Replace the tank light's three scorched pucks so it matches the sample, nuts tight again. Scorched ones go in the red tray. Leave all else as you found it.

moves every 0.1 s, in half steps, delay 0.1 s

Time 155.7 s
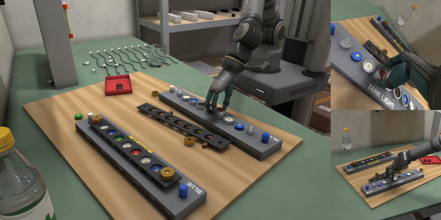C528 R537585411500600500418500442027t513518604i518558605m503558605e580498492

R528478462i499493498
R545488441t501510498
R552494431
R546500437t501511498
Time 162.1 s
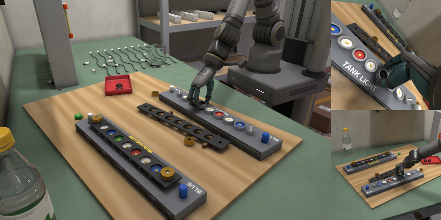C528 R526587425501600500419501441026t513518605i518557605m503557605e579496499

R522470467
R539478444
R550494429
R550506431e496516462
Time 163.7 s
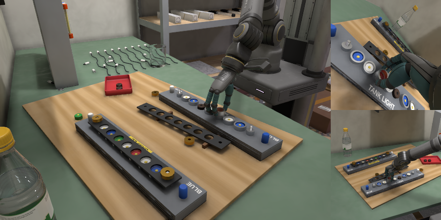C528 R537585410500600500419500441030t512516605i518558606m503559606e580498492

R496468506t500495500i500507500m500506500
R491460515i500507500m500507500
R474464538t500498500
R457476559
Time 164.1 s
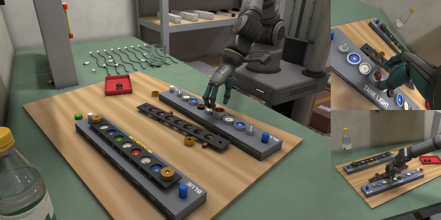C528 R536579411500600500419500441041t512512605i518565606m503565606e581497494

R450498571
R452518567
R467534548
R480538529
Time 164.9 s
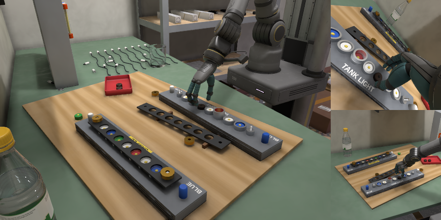C528 R526584425501600500419500441042t512512605i518566606m503567606e580495500

R498510500t500505500i500496500m501497500
R498520502t500507500i500494500m501494500
R498526502502502502500i500494500
R500524502t500506500i500493500m500494500
R500516500t500506500i500493500m500494500
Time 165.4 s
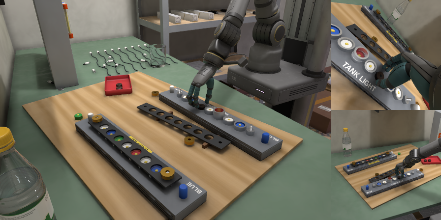C528 R526587426500600500419500442032t512517605i518561606m504562606e580496499

Rt500506500i500493500m500494500
Rt501506500i500493500m500494500
Rt501507499i500493499m500494499
Rt501503499i500498499m500494499
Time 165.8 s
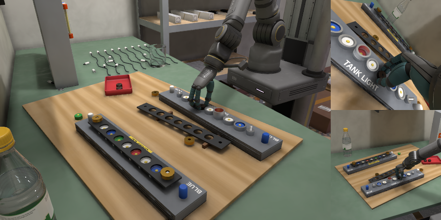C528 R526589426500600500419500442021t512521605i518554606m504555606e579496497

Rt501507498i500496498m500499499
Rt501512497i499493498m500498499
Rt502518495i499490497m500497498
Rt502518495i499489497m500496498
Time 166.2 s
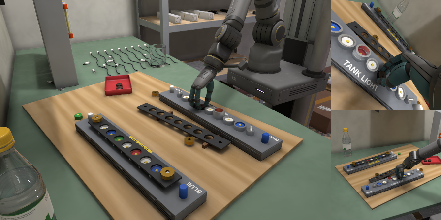C528 R526589425500600501419500442019t512521605i518552605m504553605e579496497

R498500502m500495498
R498492502
R498480502
R494456506
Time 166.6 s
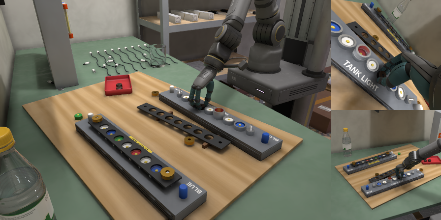C528 R526589425500600500419500442018t512522605i518552606m503553605e580496498

R487440513
R464442532500502500500
R441458552500504500500
R420478573500506500500
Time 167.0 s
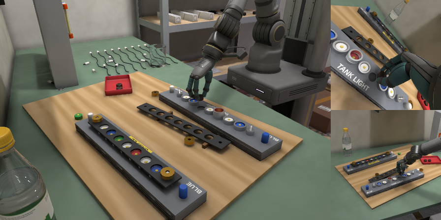C528 R524580428499600500418500442018t512523605i518552606m503553605e581494502

R409492583500508500500
R403498588500510500500
R401500588500512500500e462514536
R401500588500514500500
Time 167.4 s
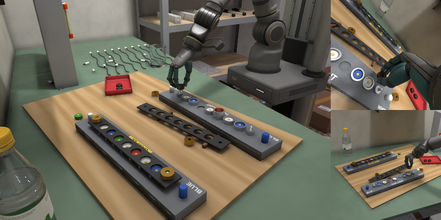C528 R508577442499600501416500446017t512523605i518552606m503553605e578494508

R401500590500514500500
R403498588500514500500
R403498590500514500500
R403498588500516500500t501516496
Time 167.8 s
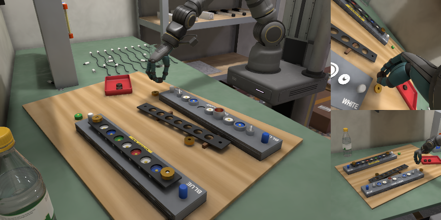C528 R491577457500600500412500453017t512523605i518552606m503553605e570497514

R403500588500514500500
R403500588500514502500
R403500590500512502500
R403500588500512502500
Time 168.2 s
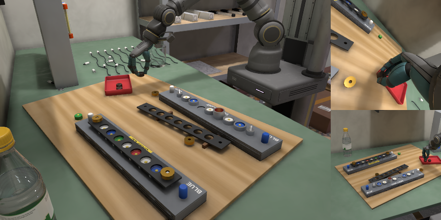C528 R473577473500600500408500461017t512523605i518552606m503553605e562503520

R403502586500510500500
R410512579500510500500
R424524569
R449538547500504502500
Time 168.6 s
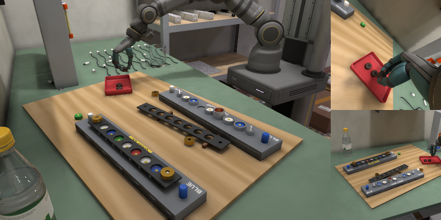C528 R456578489501600500405501468017t512523605i518552606m503553605e552514524

R471544526
R489532511
hold
R500502500
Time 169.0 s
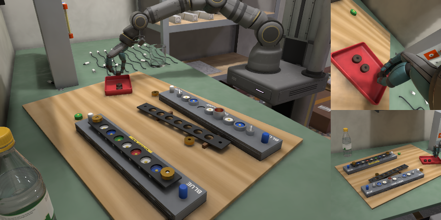C528 R449585495500600500405500469017t512523605i518552606m503553605e547522525

hold
hold
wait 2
R502500498
hold
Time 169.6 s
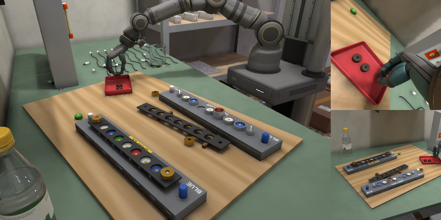C528 R449585495500600500405500469017t512523605i518552606m503553605e547522525

hold
R500498500
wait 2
R500518498
R500536496500498500500
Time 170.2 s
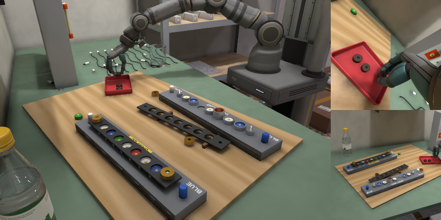C528 R449585495500600500405500469017t512523605i518552606m503553605e547522525

R500548496
R498542498
R500528500
hold
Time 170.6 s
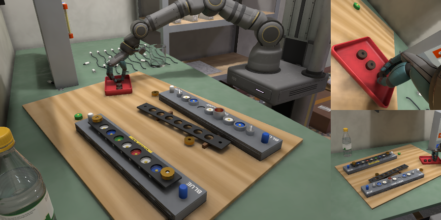C528 R449593495500600500405500469017t512523605i518552606m503553605e546524525

hold
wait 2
R500500500t501508498i500494498m500498499
Rt500501500i500499500m500499500
R500498500t500499500i500501500m500501500
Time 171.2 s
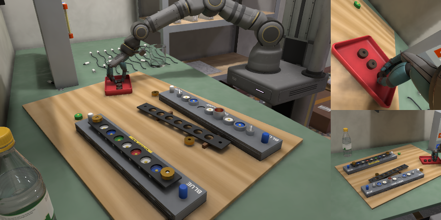C528 R449593495500600500405500469018t512522605i518552606m503553605e546525525

R500496500t500499500i500502500m500502500
R500488500t500498500i500502500m500503500
R500476500t500498500i500503500m500503500
R498454496t501493499i500510499m500508500e504490506
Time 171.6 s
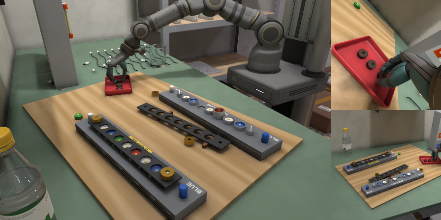C528 R449592495500600500405500469023t511520605i518554606m503556605e546525525

R497438490t501492499i500512499m500510500e506488502
R496438464498498502500t501494500e503490488
R494452436496496504500
R492476404493492510500
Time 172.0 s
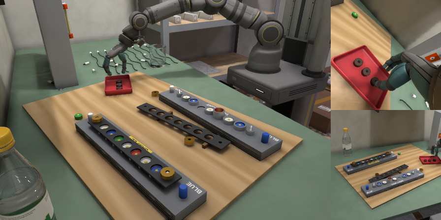C528 R448582491499600500405499468041t512512604i518566605m503565605e547523525

R491498384489490517500
R493512374487486525500
R492516370486486527500
R490516370486484529500
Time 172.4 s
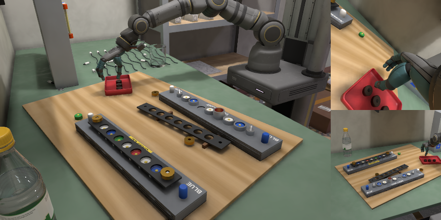C528 R446582470488599493408487462042t512512605i518567605m503566605e546524517

R491516372486484531500
R491518372486484531500
R493516376486486529500
R494514396490488527500
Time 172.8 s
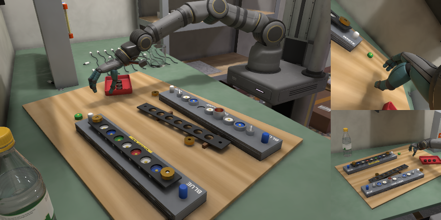C528 R444585446472594483417467455042t512512605i518567605m503566605e545529507

R496510424491490523500
R498506458495494514500
hold
hold
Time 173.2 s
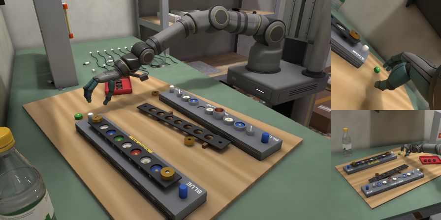C528 R443587433462589476424455453042t512512605i518567605m503566605e545537498

R498498502
hold
hold
Rt505494500i500506500m500506500
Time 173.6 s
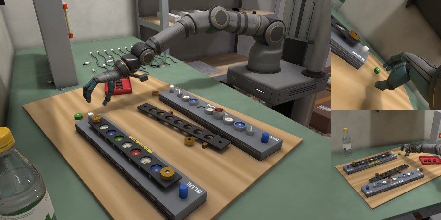C528 R443587433462589476424455453042t512512605i518567605m503566605e545537498

Rt505494501i499504500m500507501
Rt504489500i500507500m501507501
Rt504486499i500507500m501508501
Rt504486498i501507499m500508500
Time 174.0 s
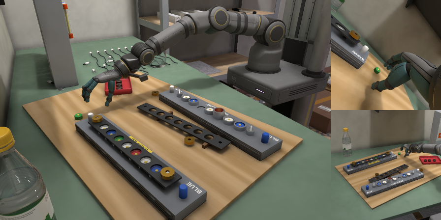C528 R443587433462589476424455453057t517504605i518573605m504573606e545537498

Rt504488498i501507499m500508500
Rt504489497i501507499m500508500
Rt504490497i500507499m500508500
Rt504490496i500507498m500508499
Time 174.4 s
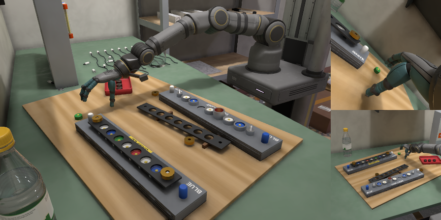C528 R443587433462589476424455453081t522488603i519582604m504584607e545537498

Rt504491496i500507498m500508499
Rt505493496i500507498m500508499
Rt506495497i500507498m500508498
Rt506495497i501507498m500508498
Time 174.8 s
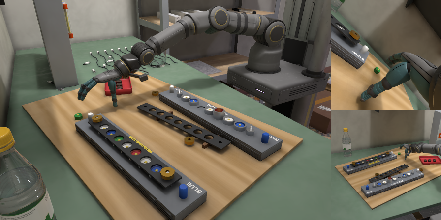C528 R443587433462589476424455453081t528479599i519590602m504594606e545537498

Rt505496497i501507497m500508497
Rt506495496i501507497m500508497
R500500502t506495496m500507497
Rt506496496m500506497
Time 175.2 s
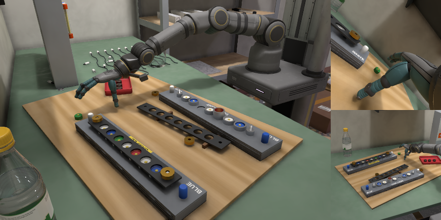C528 R443587433462589476424455453081t535478597i520599599m504603602e545537498

Rt506498497i500503499m500504498
R498498502t505499498m500503499
Rt505500498i500503498
Rt505500498i500504498m500502500
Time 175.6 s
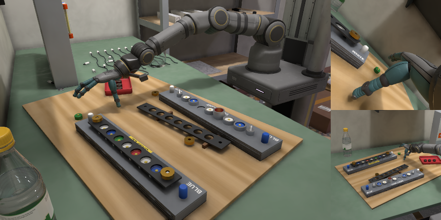C528 R443587433462589476424455453081t543477594i520603597m504609600e545537498

Rt505499498
R500500500t502499499i500502499
R500502500500500498500t503499499
R500504500502500498500t505497496
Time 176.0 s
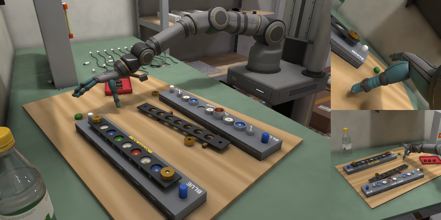C528 R443587433462589476424455453081t548480594i520606595m504611600e544538498

R498504500502500496500t505496495
R498504500t505496495i500501500
R496506500502500496500t505497496
R498504500t502499498i500501499
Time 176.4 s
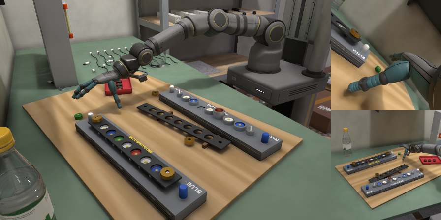C528 R443588433464590477423457453081t554478590i520606595m504610600e544540498

R498504500502500496500t501498498i500502498
R498504500502498496500t502498497
R498506500t501499499
R498506500502500498500t502500499
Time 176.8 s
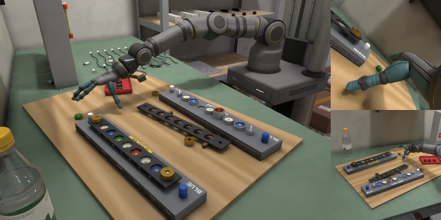C528 R442589433466591478422459452081t557477587i520605596m504610600e544542497

R498504498502500498500
R498502498502500498500t503500498
R498502500502500498500
Rt503500499
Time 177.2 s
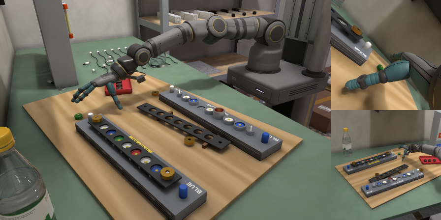C528 R442590433467592479422461451081t559477586i520605596m504610600e544546496

hold
Rt502499498
Rt503496495
Rt505502497i500504497
